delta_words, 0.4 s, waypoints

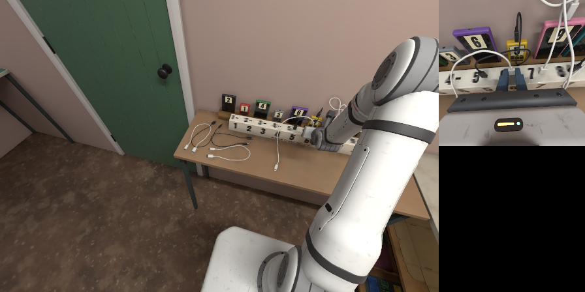R 421 609 577, 22 58 78, 96 0 -28, 14. Base. Camera 705, 0 78 62, 100 0 0

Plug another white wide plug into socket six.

R down 14 tipaway 0 close 14 B500500500
